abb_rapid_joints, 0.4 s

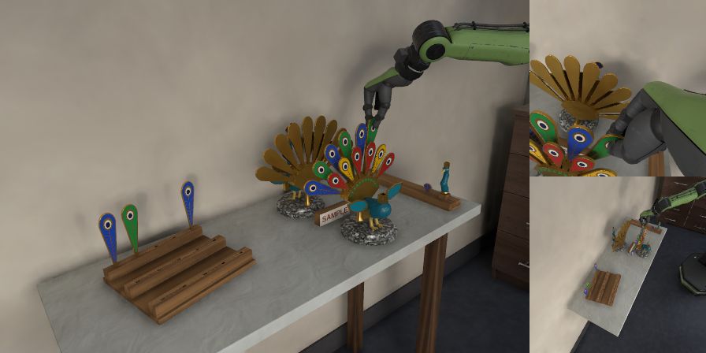R joints 25 33 68 -70 68, 575 -518 1048, 19 3 -98, 29 -96 2, 0, tips 15 38 124, 24 52 126, 6 53 125, -10 37 62. Torso joints 927. Base. Camera 1054 394 1317, -20 -91 -37, -97 24 -6
MoveAbsJ [25.2,33.3,68.4,-70.2,68.5], vmax, fine, tool0;
g_MoveTo 0.0;
Set_thumb [14.7,37.6,124.2];
Set_index [23.6,51.6,126.1];
Set_middle [5.8,53.0,125.2];
Set_ring [-9.9,36.7,62.4];
Set_torso [927.0];
Set_base [0.0,0.0,0.0];

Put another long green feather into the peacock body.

MoveAbsJ [25.3,32.9,66.8,-68.1,68.1], vmax, fine, tool0;
Set_thumb [16.3,48.4,121.2];
Set_index [22.6,48.6,125.1];
Set_middle [5.6,49.4,123.5];
Set_ring [-9.9,35.7,63.4];
